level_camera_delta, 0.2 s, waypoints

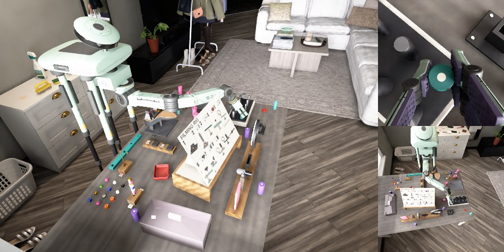R 314 978 1349, 52 84 15, 29 -1 -96, 23. Base. Camera 1063, -4 62 78, 100 6 0

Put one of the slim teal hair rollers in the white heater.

R500501501501499501508 B500500500
